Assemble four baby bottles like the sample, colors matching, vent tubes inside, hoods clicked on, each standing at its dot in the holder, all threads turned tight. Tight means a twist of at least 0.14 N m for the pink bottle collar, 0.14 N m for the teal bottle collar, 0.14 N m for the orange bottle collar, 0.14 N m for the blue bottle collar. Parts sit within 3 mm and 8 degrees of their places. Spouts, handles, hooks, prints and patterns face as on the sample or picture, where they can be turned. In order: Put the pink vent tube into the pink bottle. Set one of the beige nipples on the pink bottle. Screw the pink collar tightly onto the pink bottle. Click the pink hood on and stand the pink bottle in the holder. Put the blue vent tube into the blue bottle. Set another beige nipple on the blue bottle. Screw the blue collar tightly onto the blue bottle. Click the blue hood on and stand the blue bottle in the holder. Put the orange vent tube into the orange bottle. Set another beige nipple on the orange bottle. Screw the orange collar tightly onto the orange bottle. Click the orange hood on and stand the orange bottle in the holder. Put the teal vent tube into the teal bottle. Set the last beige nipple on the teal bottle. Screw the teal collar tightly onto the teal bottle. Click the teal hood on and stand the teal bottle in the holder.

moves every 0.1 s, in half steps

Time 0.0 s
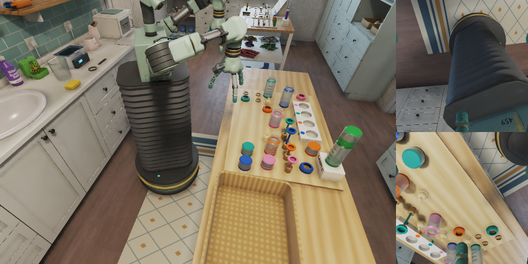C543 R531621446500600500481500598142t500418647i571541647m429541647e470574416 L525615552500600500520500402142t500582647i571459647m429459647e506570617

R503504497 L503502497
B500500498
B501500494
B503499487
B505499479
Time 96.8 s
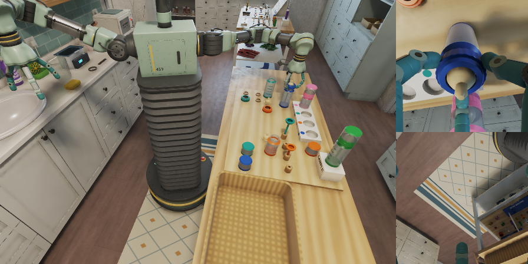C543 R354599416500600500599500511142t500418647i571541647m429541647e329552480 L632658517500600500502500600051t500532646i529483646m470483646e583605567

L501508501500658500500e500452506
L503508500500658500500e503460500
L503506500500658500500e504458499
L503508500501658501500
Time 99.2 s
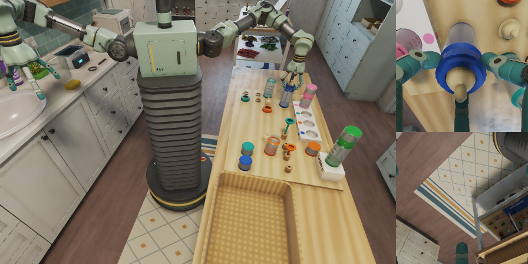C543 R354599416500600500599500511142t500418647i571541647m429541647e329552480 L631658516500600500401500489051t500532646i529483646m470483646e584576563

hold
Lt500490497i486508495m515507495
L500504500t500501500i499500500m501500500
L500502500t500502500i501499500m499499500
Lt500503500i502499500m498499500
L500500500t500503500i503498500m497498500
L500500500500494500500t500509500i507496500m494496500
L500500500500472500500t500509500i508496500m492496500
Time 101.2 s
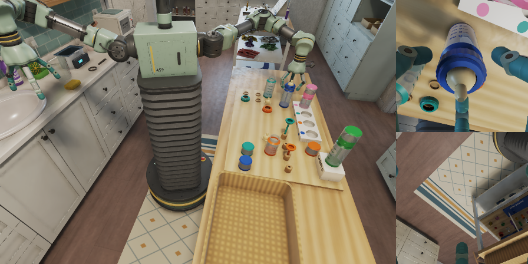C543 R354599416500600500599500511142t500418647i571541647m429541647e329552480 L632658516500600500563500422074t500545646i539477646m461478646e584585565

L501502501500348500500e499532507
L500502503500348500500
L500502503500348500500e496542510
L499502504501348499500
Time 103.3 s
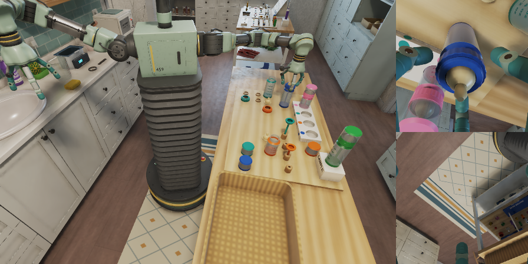C543 R354599416500600500599500511142t500418647i571541647m429541647e329552480 L631658517500600500429500571068t500542646i537479646m464479646e583610566

Lt500488500i490506500m510506500
Lt500489500i490506500m510506500
Lt500498499i497502499m503502499
Lt500491497i487507496m514508495
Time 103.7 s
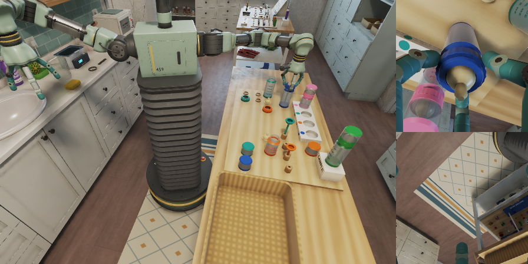C543 R354599416500600500599500511142t500418647i571541647m429541647e329552480 L631658517500600500429500571054t500534647i531482647m469482647e583610566

Lt500483493i477513490m524513489
Lt500479492i474515488m527515487
L499504501500512500500
L499510501500532500500
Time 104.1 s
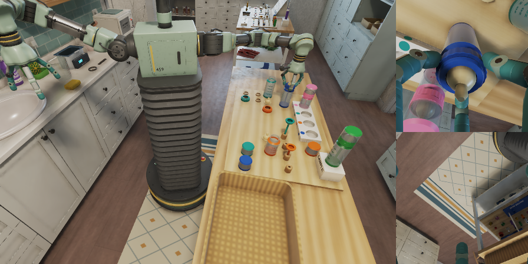C543 R354599416500600500599500511142t500418647i571541647m429541647e329552480 L631658517500600500431500573051t500533646i530483646m471483646e583610566

L500512503500566500500m525515488e499488504
L500512503500602500500e500474506
L503512503500630500500e501468504
L503512503501646501500e501460504
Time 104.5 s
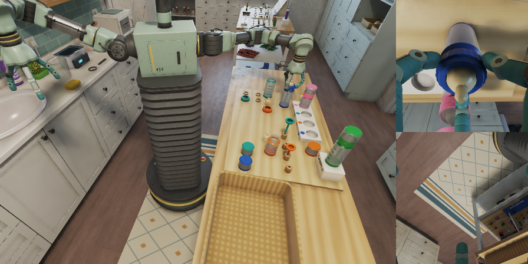C543 R354599416500600500599500511142t500418647i571541647m429541647e329552480 L632659517500600500481500598051t500533646i529483646m470483646e583607567

L503510503501652501500e503456503
L501510501500652500500e501454504
L501510501500652500500e503456503
L501510501500652500500e504458501
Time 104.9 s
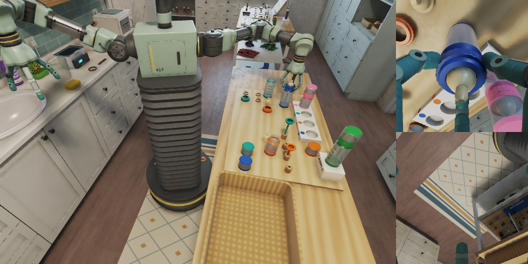C543 R353599416500600500599500511142t500418647i571541647m429541647e329552480 L632659517500600500561500579051t500533646i529483646m470483646e583599567

L501510501500652500500e503462497
L503510500500652500500e503464497
L503512500500652500500e504462493
L500510500500652500500e504462493
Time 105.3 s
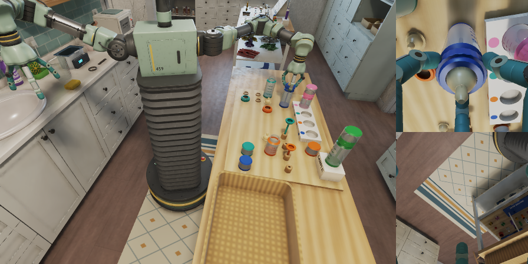C543 R354598416500600500599500511142t500418647i571541647m429541647e329551480 L632659516500600500600500506051t500533646i529483645m470483646e584593567

L500512500500654500500e503470494
L500510500500654500500e504472493
L500510500500654500500e504468490
L500510500501652499500e503468492
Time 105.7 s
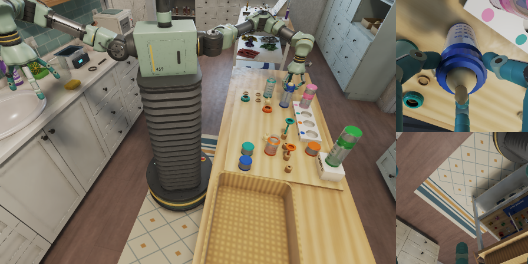C543 R354599416500600500599500511142t500418647i571541647m429541647e329551480 L632659516500600500570500429051t500533646i529483645m470483646e584587566

L500510500501652499500e501472493
L499510501500652500500e504474490
L500512500501652501500e503476492
L499510501501652501500e503478492
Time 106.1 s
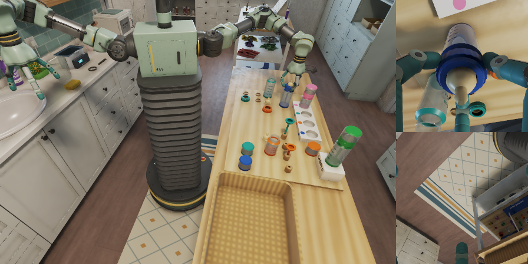C543 R354599416500600500599500511142t500418647i571541647m429541647e329552480 L632659516500600500493500400051t500533646i529483645m470483646e584582564

L499510501500654500500e503480492
L499510501500654500500e501480493
L499510501500654500500e501480493
L499510501500652500500e501482493
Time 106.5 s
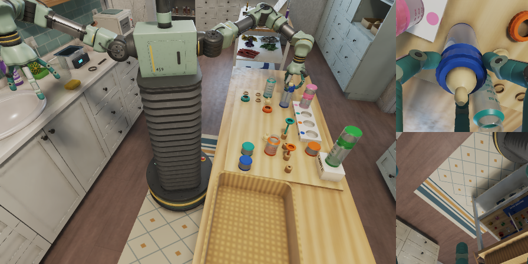C543 R354599416500600500599500511142t500418647i571541647m429541647e329552480 L631659516500600500427500432051t500533646i529483645m470483646e585579563

L500510503500652500500e501482493
L500510503500652500500e501484493
L500510503500628500500e501486493
L500510503500582500500e501494496
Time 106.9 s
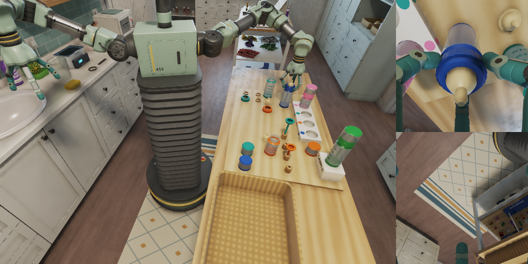C543 R354599416500600500599500511142t500418647i571541647m429541647e329552480 L631660516500600500401500515051t500533646i529483645m470483646e585576562

hold
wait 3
L499508501t500485495i482512493m520512492
L499506501t500495498i493504498m507504498
L499504501t500501500i501500500m499500500
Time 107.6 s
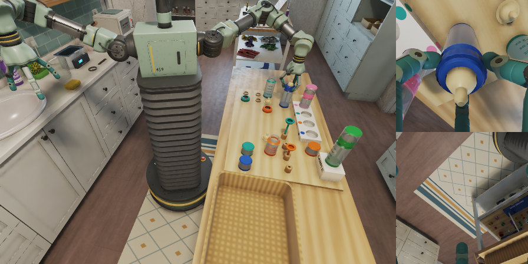C543 R354599416500600500599500511142t500418647i571541647m429541647e329552480 L631660516500600500403500524051t500533646i529483646m470483646e585575562

L500502500t500502500i501499500m498499500
Lt500503500i502499500m498499500
L500500500500492500500t500504500i503498500m497498500
L500500500500470500500t500509500i508496500m493496500
L499500501500444500500t500508501i507496501
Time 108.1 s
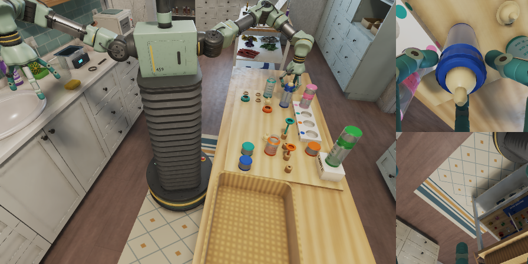C543 R354599416500600500599500511142t500418647i571541647m429541647e329552480 L631659516500600500402500520062t500539646i533480646m466481646e585575562

L500502500500408500500m495497501e501508501
L500502500500382500500e500516506
L500502500500364500500
L500502500500356500500e500518506
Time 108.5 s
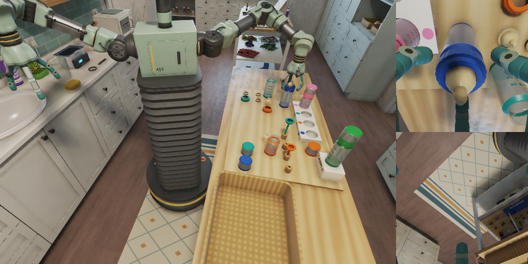C543 R354599416500600500599500511142t500418647i571541647m429541647e329552480 L631659516500600500404500472073t500544647i539477647m461478647e585577563

L500502500500352500500e500518506
L501502499500352500500
L503502500500352500500e500522506
L503502500500352500500
